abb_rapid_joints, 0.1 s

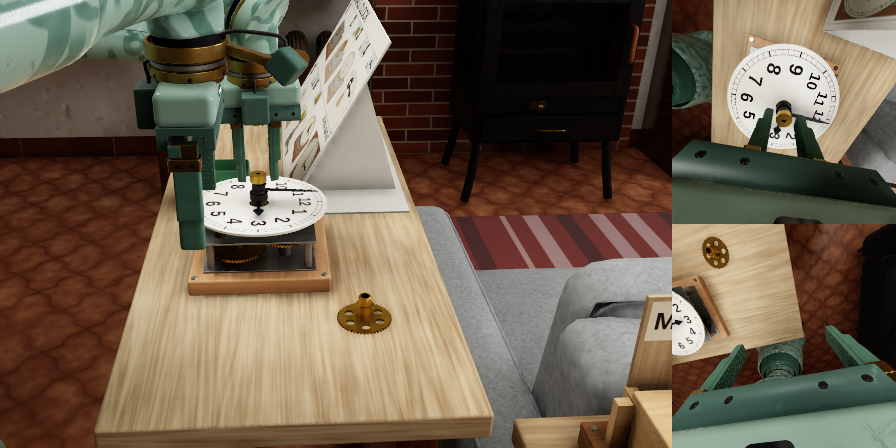R joints 133 36 -101 112 -99 106 -140, 456 -133 1002, 0 0 -100, 0 -100 0, 110. L joints 89 34 -64 108 137 -142 -142, 499 152 913, 1 0 -100, 100 7 1, 30. Torso joints 210. Base. Camera 534 -768 1304, 7 89 -46, 100 -7 1
T_ROB_R: MoveAbsJ [133.2,35.9,-101.5,112.0,-99.4,105.5,-140.2], vmax, fine, tool0;
T_ROB_R: g_MoveTo 110.0;
T_ROB_L: MoveAbsJ [88.9,34.3,-64.3,107.9,137.2,-141.7,-141.8], vmax, fine, tool0;
T_ROB_L: g_MoveTo 30.4;
Set_torso [209.8];
Set_base [0.0,0.0,0.0];

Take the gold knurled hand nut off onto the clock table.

T_ROB_L: MoveAbsJ [86.9,33.4,-61.7,108.0,139.2,-146.2,-155.5], vmax, fine, tool0;
Set_base [0.2,-0.1,0.0];
